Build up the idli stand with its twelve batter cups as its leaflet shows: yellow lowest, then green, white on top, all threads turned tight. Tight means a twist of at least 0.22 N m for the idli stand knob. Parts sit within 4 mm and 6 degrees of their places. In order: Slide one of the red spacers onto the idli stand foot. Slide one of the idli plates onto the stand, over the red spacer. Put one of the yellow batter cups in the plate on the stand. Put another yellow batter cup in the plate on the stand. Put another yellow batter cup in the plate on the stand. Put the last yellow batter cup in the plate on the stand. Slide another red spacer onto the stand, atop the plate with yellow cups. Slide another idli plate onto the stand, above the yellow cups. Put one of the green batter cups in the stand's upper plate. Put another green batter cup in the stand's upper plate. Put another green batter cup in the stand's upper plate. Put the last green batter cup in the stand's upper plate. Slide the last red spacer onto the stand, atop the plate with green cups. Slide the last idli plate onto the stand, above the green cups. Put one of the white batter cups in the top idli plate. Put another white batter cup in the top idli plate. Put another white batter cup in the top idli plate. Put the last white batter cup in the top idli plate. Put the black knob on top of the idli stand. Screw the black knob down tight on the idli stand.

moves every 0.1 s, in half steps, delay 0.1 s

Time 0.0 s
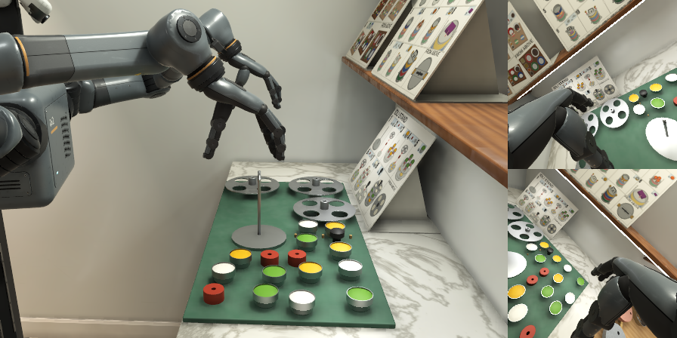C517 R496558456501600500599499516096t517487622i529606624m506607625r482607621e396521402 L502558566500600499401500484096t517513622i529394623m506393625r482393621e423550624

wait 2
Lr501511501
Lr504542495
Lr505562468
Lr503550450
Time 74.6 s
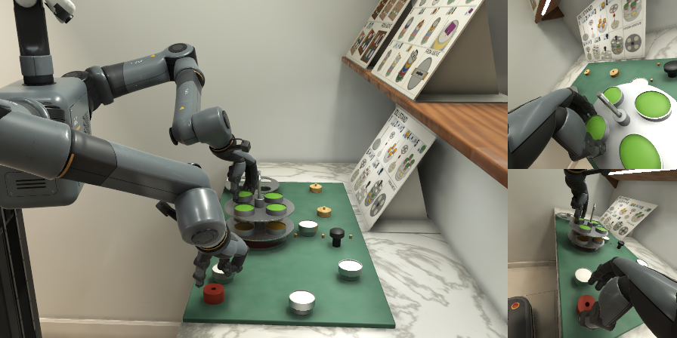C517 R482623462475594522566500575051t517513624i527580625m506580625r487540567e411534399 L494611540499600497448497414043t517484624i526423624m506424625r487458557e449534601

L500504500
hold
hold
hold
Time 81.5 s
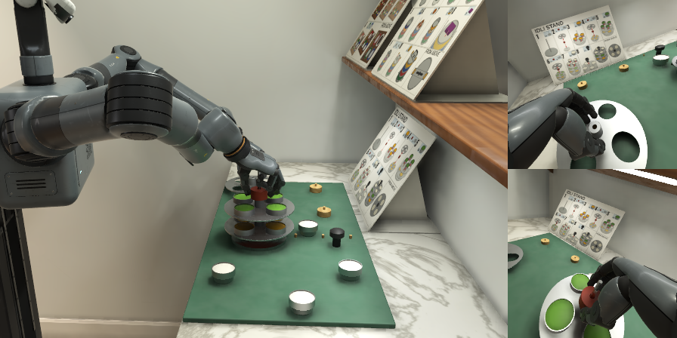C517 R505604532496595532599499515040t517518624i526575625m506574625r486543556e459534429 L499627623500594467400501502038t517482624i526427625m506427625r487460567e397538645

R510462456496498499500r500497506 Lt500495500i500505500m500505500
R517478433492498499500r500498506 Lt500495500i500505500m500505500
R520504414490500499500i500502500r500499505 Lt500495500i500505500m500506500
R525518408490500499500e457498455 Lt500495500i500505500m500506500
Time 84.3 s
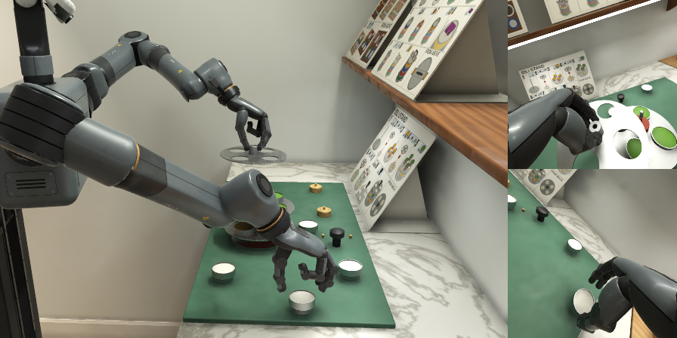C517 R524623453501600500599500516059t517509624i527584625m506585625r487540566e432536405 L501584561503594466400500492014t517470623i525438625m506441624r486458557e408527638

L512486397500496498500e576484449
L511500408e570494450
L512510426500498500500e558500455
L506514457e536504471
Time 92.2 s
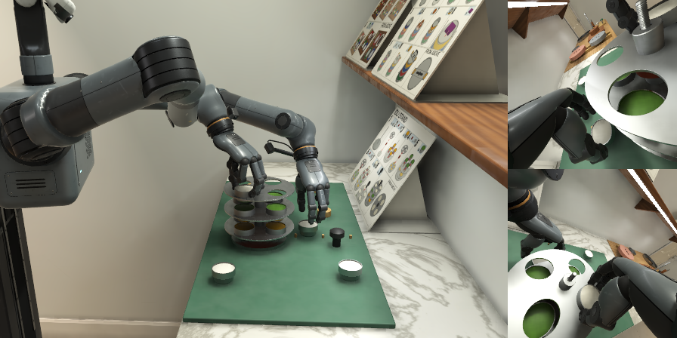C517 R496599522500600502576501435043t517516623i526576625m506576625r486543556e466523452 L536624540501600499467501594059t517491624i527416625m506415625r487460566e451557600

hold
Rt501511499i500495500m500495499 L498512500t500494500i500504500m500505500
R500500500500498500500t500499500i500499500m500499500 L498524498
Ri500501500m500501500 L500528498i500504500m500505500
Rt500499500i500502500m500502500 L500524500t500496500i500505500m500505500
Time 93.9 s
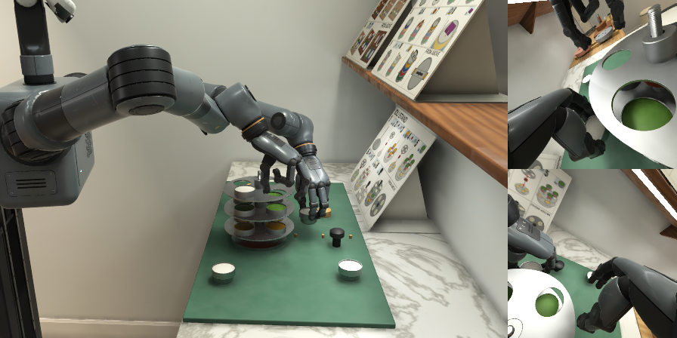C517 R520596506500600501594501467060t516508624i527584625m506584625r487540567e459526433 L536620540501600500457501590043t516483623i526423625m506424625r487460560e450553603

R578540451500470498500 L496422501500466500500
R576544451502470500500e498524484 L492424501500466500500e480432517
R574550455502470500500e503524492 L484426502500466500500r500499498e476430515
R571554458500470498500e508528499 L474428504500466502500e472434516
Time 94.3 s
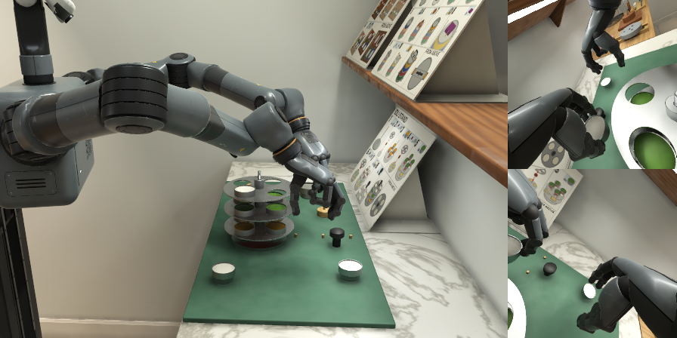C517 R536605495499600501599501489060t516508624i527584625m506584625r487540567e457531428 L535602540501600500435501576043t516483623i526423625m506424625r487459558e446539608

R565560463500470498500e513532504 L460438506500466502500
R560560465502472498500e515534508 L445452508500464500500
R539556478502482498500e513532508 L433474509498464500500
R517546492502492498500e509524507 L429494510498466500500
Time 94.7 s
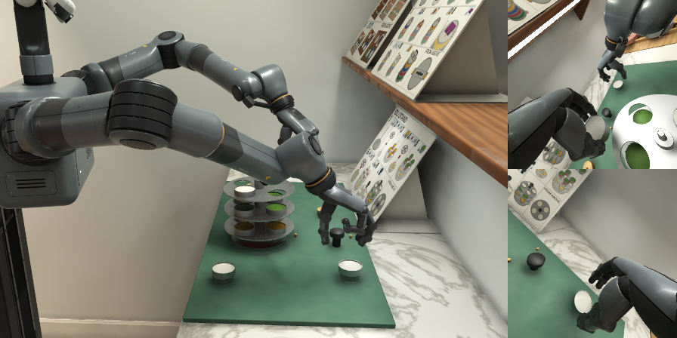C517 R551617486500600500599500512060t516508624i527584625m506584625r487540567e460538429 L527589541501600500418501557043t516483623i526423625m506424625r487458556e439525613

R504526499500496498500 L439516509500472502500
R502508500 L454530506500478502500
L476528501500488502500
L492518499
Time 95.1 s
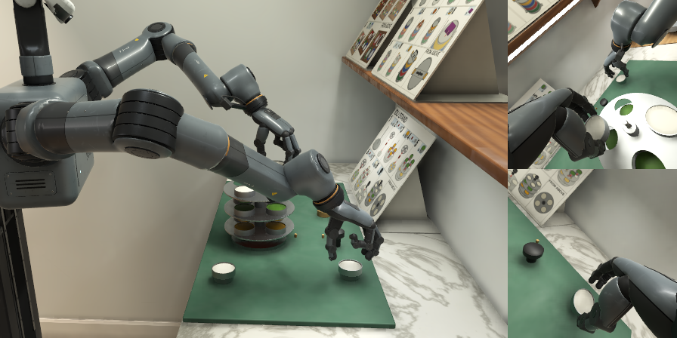C517 R553623484500600500599500516060t516508624i527584625m506584625r487540567e462541430 L514591543501600500407501538043t516483623i526423625m506424625r487458556e432521619

hold
R498500500 L500502500500500500500
hold
Lt504479496m500511497r500499500
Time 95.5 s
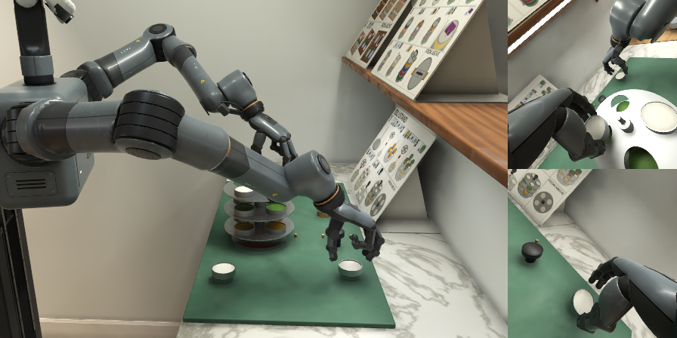C517 R553623484501600500599499516060t516508624i527584625m506584625r487540567e462541430 L513593543501600500407501536043t516483623i526423625m506424625r487458556e432521619

hold
L502502502498500500500
L502508502
L502512502498500502500
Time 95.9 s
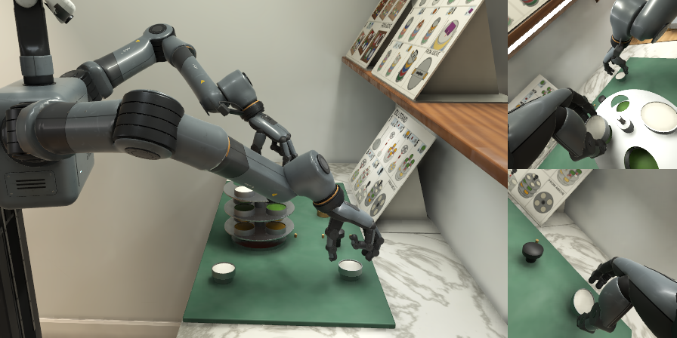C517 R553623484501600500599499516060t516508624i527584625m506584625r487540567e462541430 L513594543500600499407501536043t518483624i526423625m506424624r486457556e432522619

L500514500
L500516500
L498516500t501478495
L500512500
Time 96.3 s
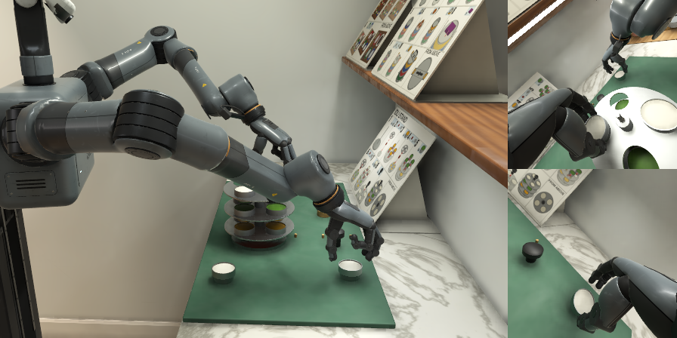C517 R553623484501600500599499516060t516508624i527584625m506584625r487540567e462541430 L513597543499600499407500536043t518483624i526423625m506424624r486457556e433523619

L500506500
hold
L498500500
hold
hold
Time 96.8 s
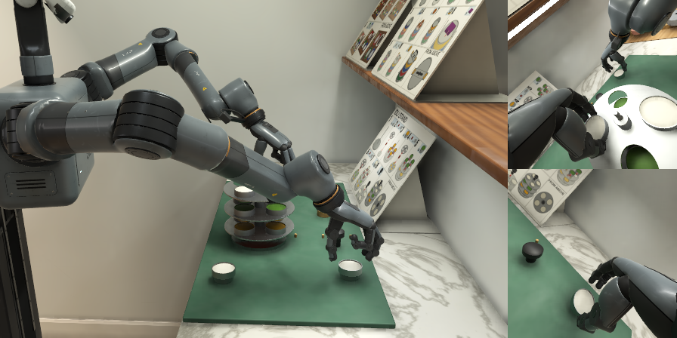C517 R553623484501600500599499516060t516508624i527584625m506584625r487540567e462541430 L513599543499600499407500536043t517483623i526423625m506424624r486457556e433524620

R500510500t500503500i500497500m500497500 L500500500500498500500t501484497i499508499m500508498
R500522500t500505500i500495500m500495500 Lt500495500i500503500m500503500
R500528500m500495500 Lt500501500i500499500m500499500
R500524500t500504500i500495500m500495500 L500500500t500501500i500499500m500499500
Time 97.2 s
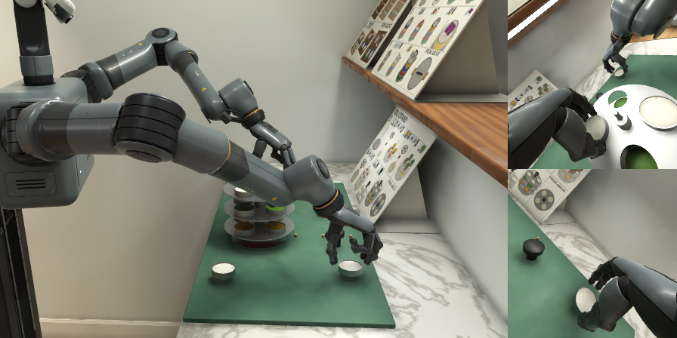C517 R553626484501600500599500516053t516512624i527581625m506581625r487540567e462542430 L513599543499600499407500535045t517485623i526423625m506424625r486457556e433524620

R500518500t500504500i500495500m500495500 Lt500501500i500498500m500498500
R500512500t500504500i500495500m500494500 L500494500t500502500i500498500m500498500
Rt500501500i500499500m500499500 L498464500t500505500i501495500m500494500r500501502
Rt501509499i500497499m500497498r500500499 L497436494t500505500i501495500m500494500r500501505e485468496
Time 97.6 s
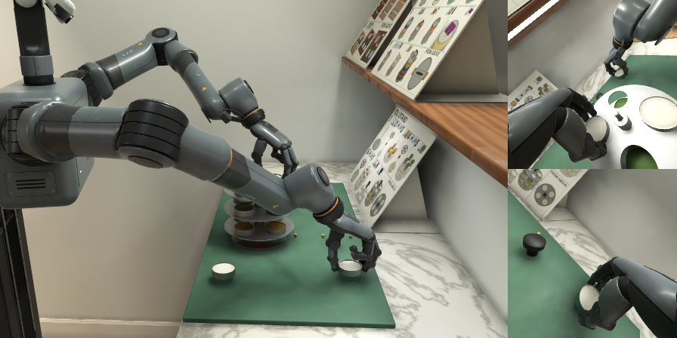C517 R554630484501600500599499516046t516514624i526576625m506576625r487540567e463545431 L513598543499600499407500536050t517487623i527420625m506421625r486457556e433524620

Rt501517498i500493499m500493498r500500497 L483446464500496500500r500501505e496468482
Rt502522496i499490498m500490497 L468474432502494500500r500501505e514478468
Rr500500497 L462498414502494500500r500501505e526488458
Rt502521496i499488498m500488497r500500497 L461512409500494500500r500501504e532492451
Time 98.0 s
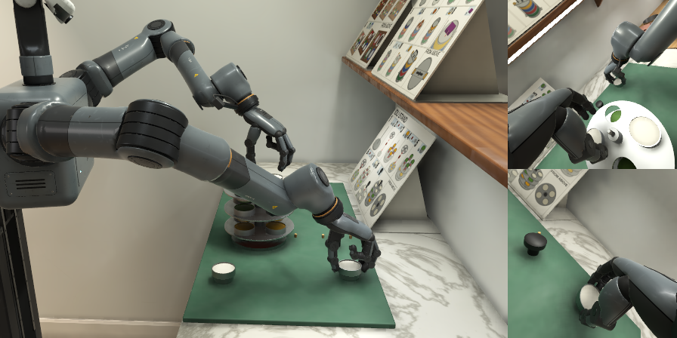C517 R553630484501600500599499516044t516516623i526576624m506576624r487540564e463545431 L508588533500600499406500533059t517491623i527416625m506416625r487459563e433519616

Rr500500497 L459518409500494500500r500501503
R500500500r500500497 L457520409500494498500
L457526411500494498500
R500498500r500501497 L459532413500496500500e534506429
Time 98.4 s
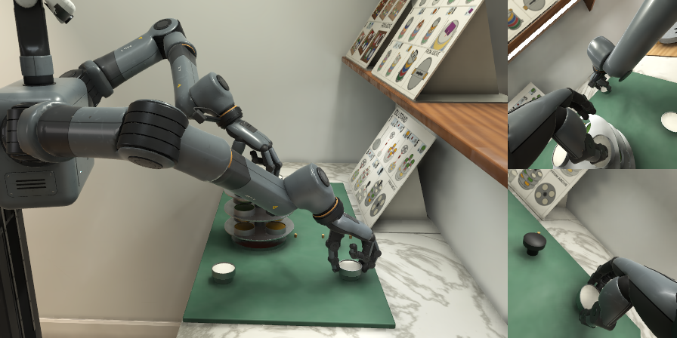C517 R553630484501600500599499516043t516516623i526576624m506576624r487540560e463545431 L499592513500600499404501528059t517491623i527416625m506416625r487460566e440518604

R500484500 L462540414500496500500e532510425
R498466502 L463548420500494500500e532520423
R486444512500496500500t502522496r500501499 L465558426500494500500e530530425
R474428528500494500500 L468568434500494498500e526538426
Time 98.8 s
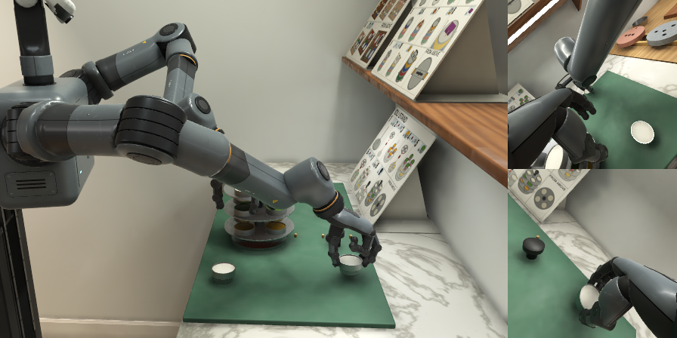C517 R553625485501600500599499516043t516516624i526576624m506576624r487541558e462543430 L490602494499600499403500524059t517491623i527416625m506416625r487460566e447520588

R459428542500494500500 L470576442500494498500e522544428
R447436552500494500500 L474574447500494500500
R443438554500492500500 L483564466
R443438556500492502500 L492550483
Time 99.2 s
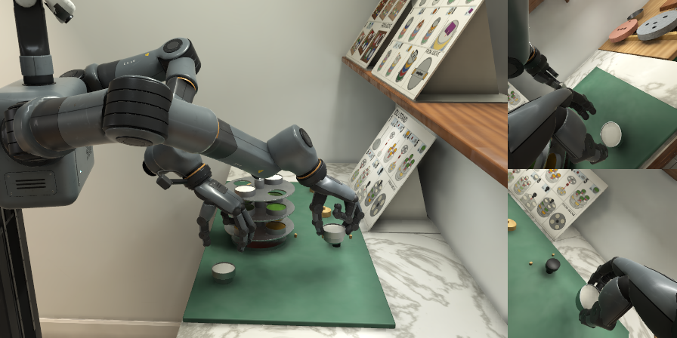C517 R544610494501600501598499521043t516516624i526576624m506576624r487542557e459535427 L484618482499600499402499520059t517491623i527416625m506416625r487460566e452530572

R444438558498492502500e491464505 L497526496
R444438558498492500500e491464507 L498508500
R442440559500494500500e493470507
R440444559500494502500e495472511
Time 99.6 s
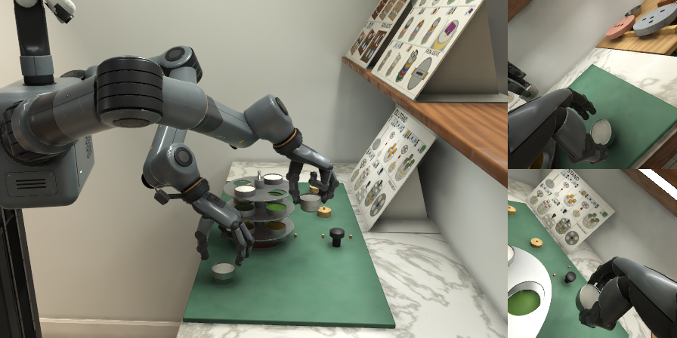C517 R531597507501600500596499527043t516516624i526576624m506576624r487542557e456528427 L484623481499600499402500520059t517491623i527416625m506416625r487460566e453534569

R440454559500492502500e498474516
R440468561500492502500
R451496551
R463522538500496500500
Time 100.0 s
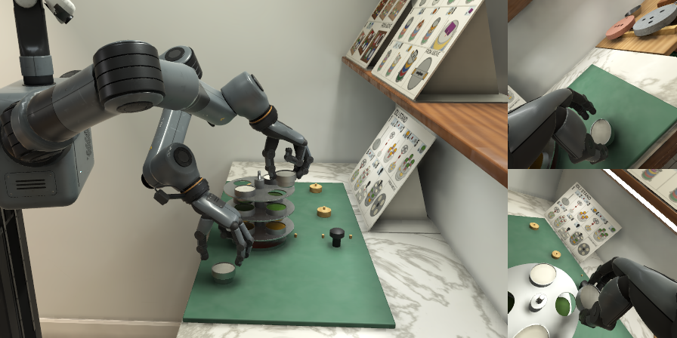C517 R519588520501600501595499532043t516516624i526576624m506576624r487542557e456523430 L484623481499600499402500520059t517491623i527416625m506416625r487460566e453535569

R480528519
R495518505
R500508498
hold
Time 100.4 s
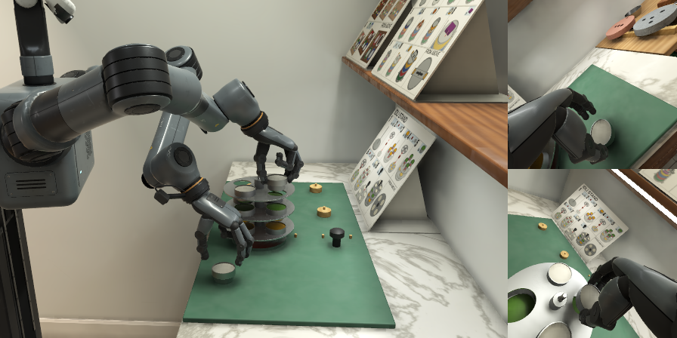C517 R515593524501600501594499533043t516516624i526576624m506576624r487542557e458525432 L484623481499600499402500520059t517491623i527416625m506416625r487460566e453534569

hold
hold
R502502500500500502500
R504508499501500504500
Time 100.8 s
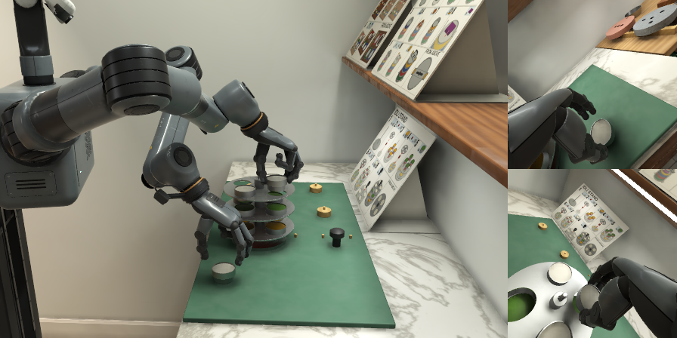C517 R515593524501600501594499533043t516516624i526576624m506576624r487542557e458525432 L484623481500600499402500520059t517491623i527416625m506416625r487460566e453534569

R502514500
R500516500
R498518500
R498518500
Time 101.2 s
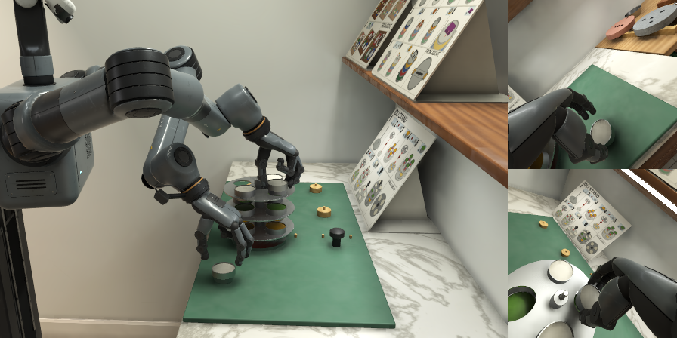C517 R515596523499600501594501533043t516516624i526576624m506576624r487542557e458526433 L484623481499600499402500520059t517491623i527416625m506416625r487460566e453534569

R500514502
R500508502
hold
hold
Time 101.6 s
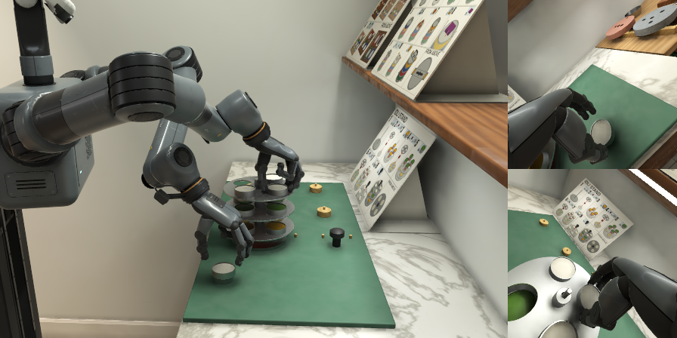C517 R516599524499600501594501533043t516516624i526576624m506576624r487542557e459527433 L484623481499600499402500520059t517491623i527416625m506416625r487460566e453534569

hold
Rt501511498i500495499m500495499 L502510500t500494500i500505500m500505500
R500500500500498500500t500501500i500499500m500499500 L502522500
Rt500499500i500501500m500501500 L502526500i500505500m500505500e502512488
Rt500499500i500502500m500502500 L500524500500498498500t500496500i500505500m500505500
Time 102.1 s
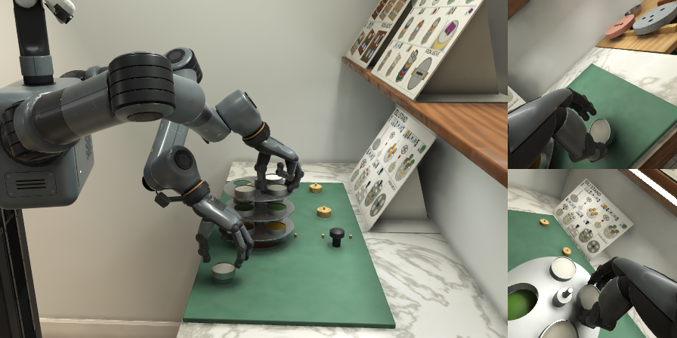C517 R515599524499600501594501534045t516515623i526576624m506576625r487542557e459527433 L484625481500600499402500520051t517487624i527420625m506419625r487460566e454536569

Rt500499500i500502500m500502500 L500518498t500496500i500505500m500506500
R500494498t500498500i500503500m500503500 L500514500500500500500t500501500i500505500m500506500
R509466493500496500500t500496500i500505500m500506500r500499503 Lt500495500i500502500m500502499
R522444485500494500500t501497500m500505500r500499505 Lt501486498i500504499m500504498r500500498
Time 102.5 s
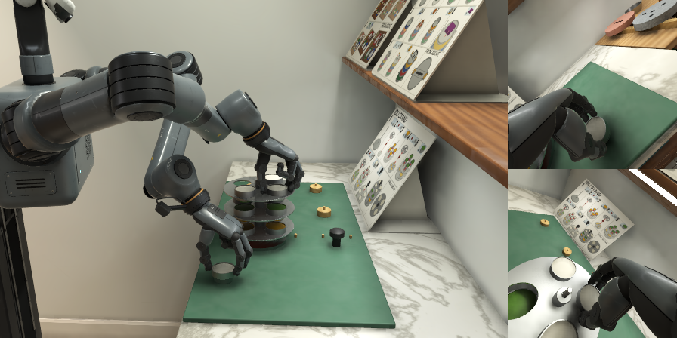C517 R515598523499600501594501534050t516513624i526579624m506579625r487542557e459527433 L484629480500600499402500519046t517486624i526424625m506424625r487460566e454538567

R547460477500488500500t501499500r500499505e489486493 Lt501477496i499507498m500507497r500500497
R571494476500482500500r500499506e503502504 L500498500t502477496i499509499m500509498r500500497
R583532488500480498500e521520519 L502482500500498500500i499511498m500511497r500500497
R583558502500482498500r500500503e533532534 L501460504500496500500i499512498r500500497
